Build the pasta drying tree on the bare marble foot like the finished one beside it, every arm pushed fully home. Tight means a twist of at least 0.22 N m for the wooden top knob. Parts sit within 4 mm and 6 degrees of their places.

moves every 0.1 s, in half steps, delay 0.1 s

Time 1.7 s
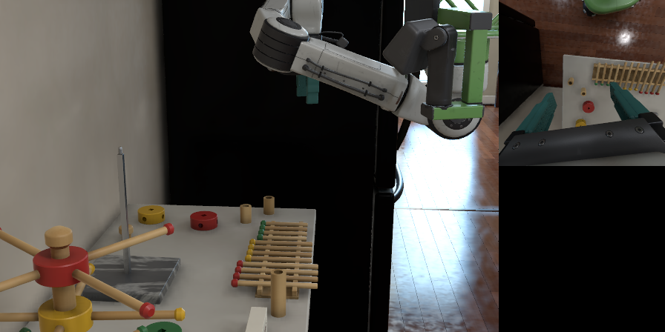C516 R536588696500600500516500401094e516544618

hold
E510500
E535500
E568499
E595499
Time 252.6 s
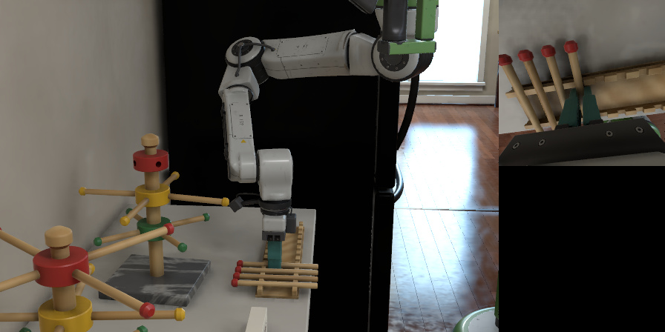C516 R513666613500600500510500599011e500561680

R500444500
R498432498500498500500
R494430492500492498500
R488434480502476498500e494442484
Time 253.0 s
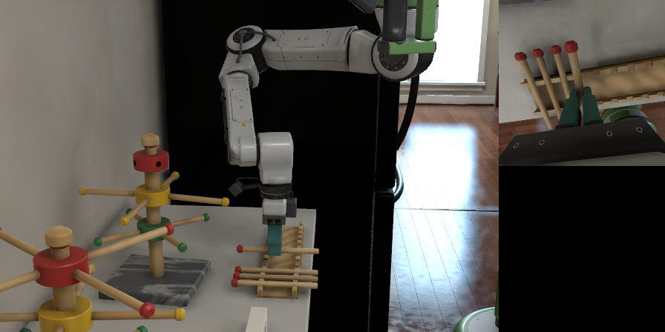C516 R513656613499600500510500600011e500553682

R479440468502460498500e487442464
R473446458502444498500e485450460
R471448456502432498500e487460462
R473450458502422496500e491470466
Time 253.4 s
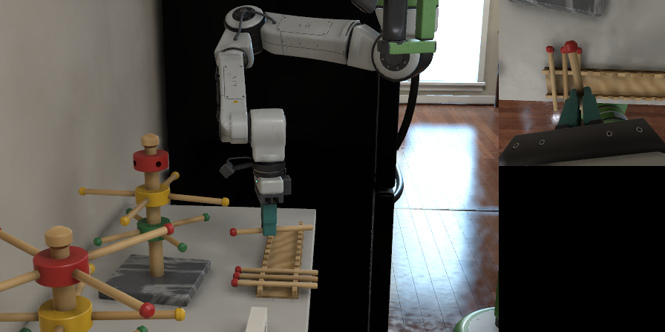C516 R508641606501600502476499597011e498539674

R475444462502416496500
R477436460502414496500
R477428456502414496500
R475426450502416496500
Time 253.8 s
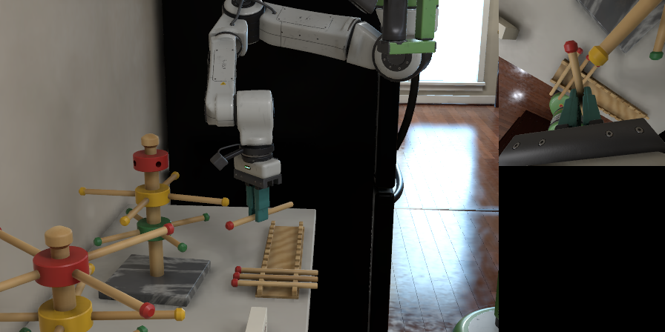C516 R503628597502600504425499566011e497532667

R469428448500420498500
R455440451498422498500
R441450455498420498500
R427454453496420498500
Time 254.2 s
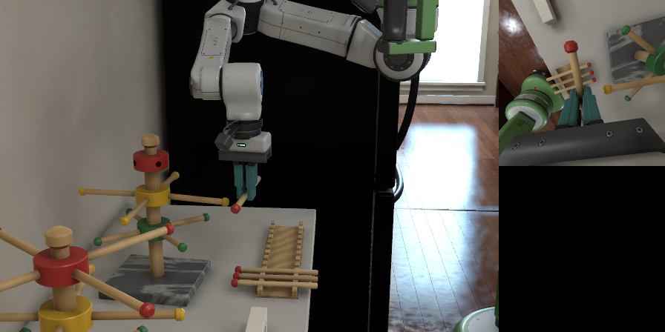C516 R496616588501600505402500520011e496529662

R417454453496422500500
R415454457494430500500
R423458459494442500500
R436472471496460500500
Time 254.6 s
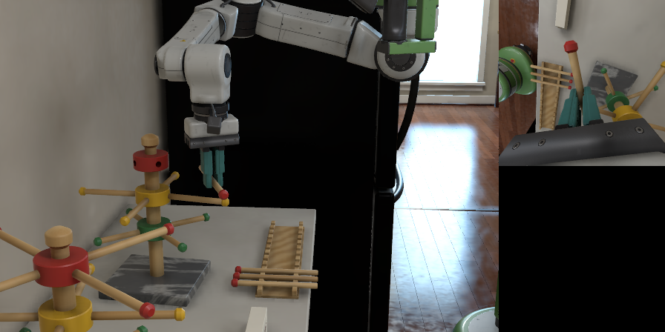C516 R480606578501600502406501465011e494531656

R452486481496476502500
R468498491498488502500
R484502496
R494502498500498500500
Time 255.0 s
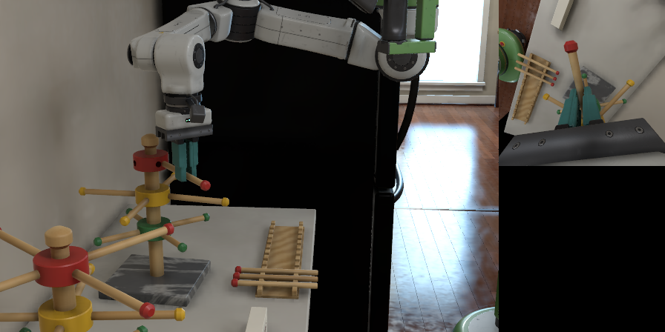C516 R468602573500600500416500446011e493533651

hold
R500500500
hold
hold
R500500504
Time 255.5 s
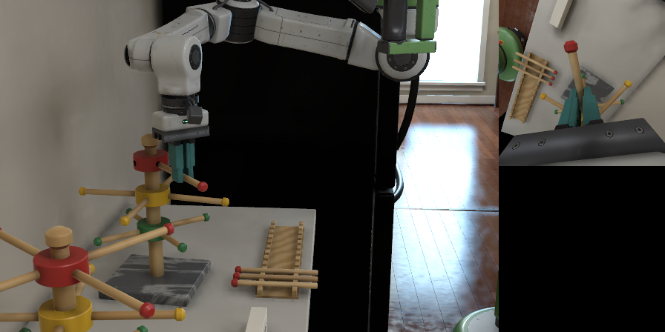C516 R468603573500600500416500446011e493533651

R498500506
R494500510
R492500512
R492500510
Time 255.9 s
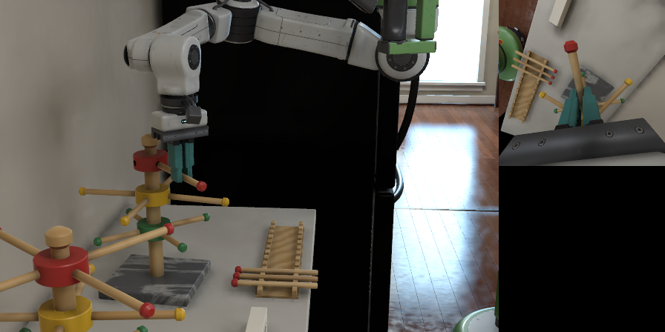C516 R467603575500600500416500446011e493533652

R496500506504502498500
R496500508516500480500
R498500508522500468500
R494500508506500494500
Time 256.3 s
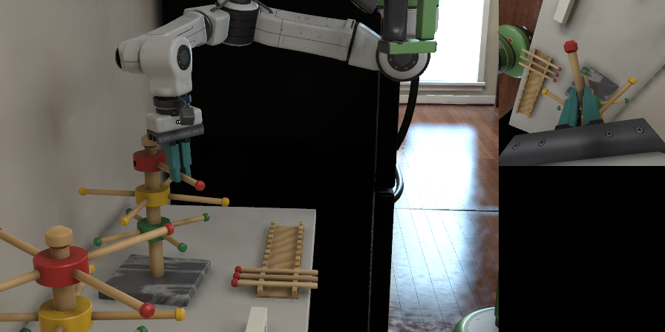C516 R466603575513599508417515447011e492535646

R492502508484500530500
R490500508471500548500
R490500508469500550500
R490498506469502550500
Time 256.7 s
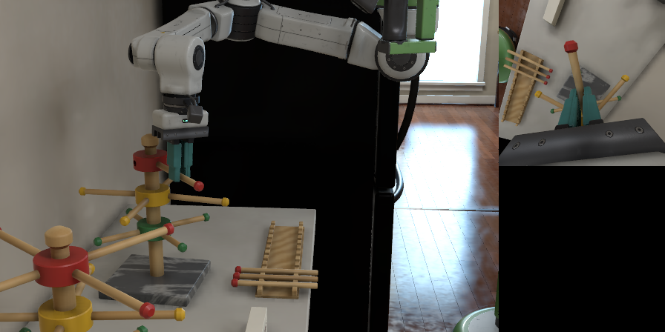C516 R466603576490599494416489446011e494532655

R492498506473502544500
R494498508494500510500
R496500510520502474500
R496502510531502456500
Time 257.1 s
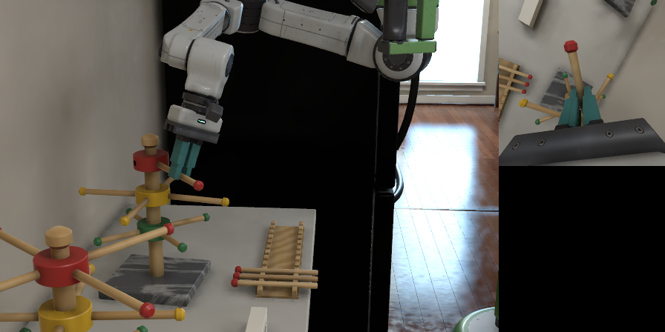C516 R465603576474595483420469449011e497529666

R498500510531500456500
R498500508522500472500
R498500506510500490500
hold
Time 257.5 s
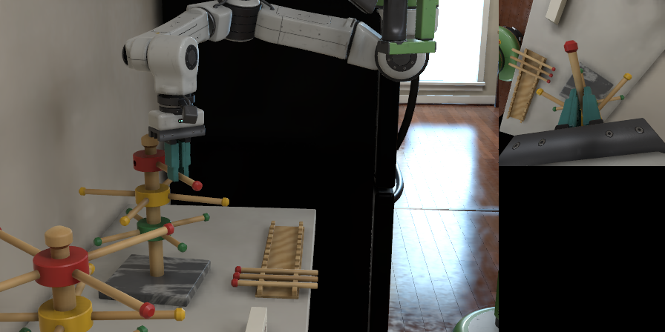C516 R465603576499600500415500447011e493532654

hold
R496498510514500480500
R496498512523500466500
R494500510508500492500
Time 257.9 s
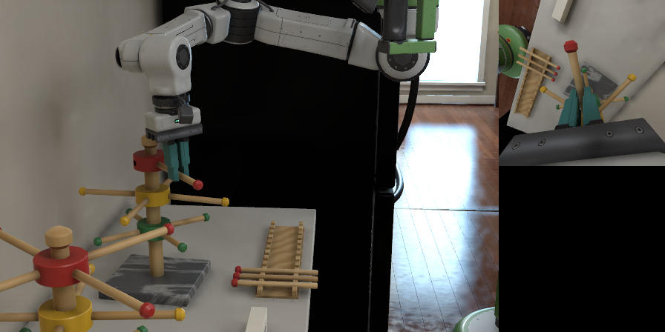C516 R465603577513599507417515447011e492535647

R492500508484500530500
R490500508471500548500
R490500508471502550500
R490498506469502551500
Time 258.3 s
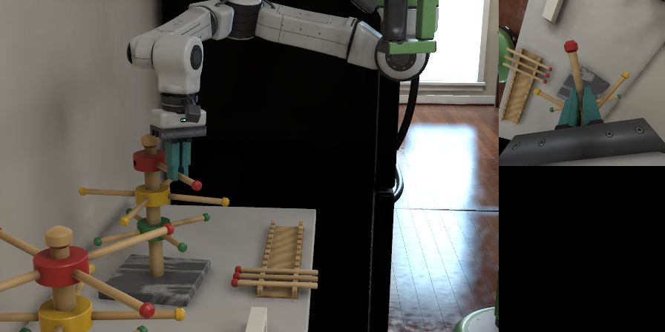C516 R465603577490599494416489446011e494531656

R492496506473500544500
R494498508494500510500
R496500510520502474500
R496500510533502455500
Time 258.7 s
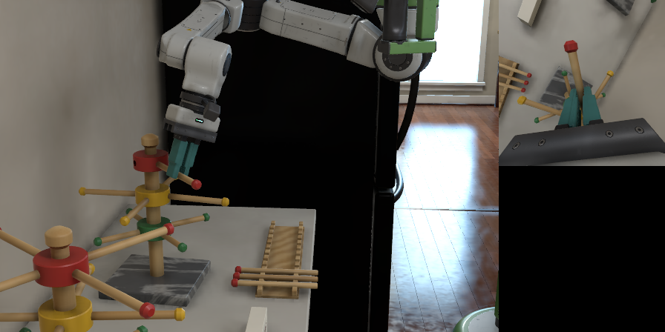C516 R464603577478597485419474448011e497529664

R498500510535500451500
R500500510533500451500
R498498510529500460500
R496498508508498492500
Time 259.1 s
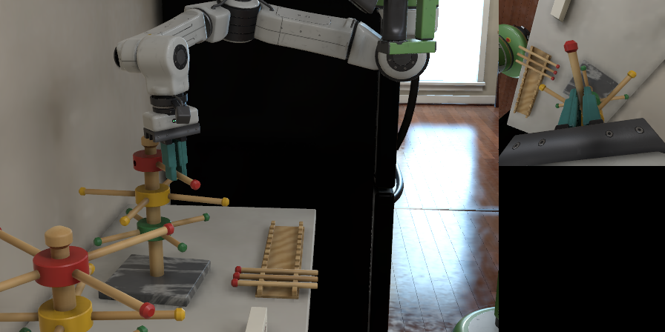C516 R464603578509599505416511447011e493532652

R494498508484498528500
R492500508473500548500
R490498506471502552500
R490498506469502551500
